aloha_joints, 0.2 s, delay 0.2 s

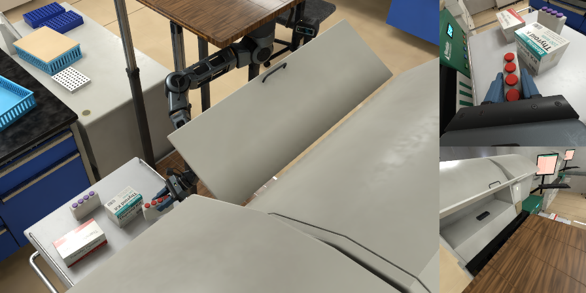R joints 107 87 -114 86 -153 76 110, 462 -728 54, -26 -82 -51, -95 31 -1, 36. Torso joints 419. Camera 1389 -1281 1492, -49 48 -73, 70 71 -1
[1.860, 1.526, -1.985, 1.498, -2.677, 1.328, 1.926, 0.38, 0.419]

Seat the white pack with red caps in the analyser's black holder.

[1.875, 1.569, -1.952, 1.545, -2.640, 1.359, 1.902, 0.01, 0.419]
